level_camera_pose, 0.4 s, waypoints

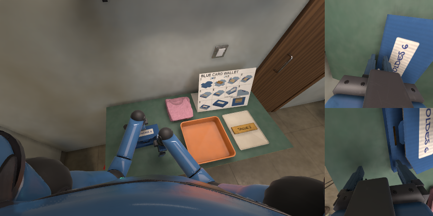R -22 851 244, -17 98 -1, -22 -3 98, 94. L -143 838 386, -5 98 20, 24 20 -95, 22. Base. Camera 890, 0 84 54, 100 0 0
R494713311483598499478497598094 L464709346495598520524520405022 B500500500

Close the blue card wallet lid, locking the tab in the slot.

R495715310483599496478500598093 L464711346494597525523526406022
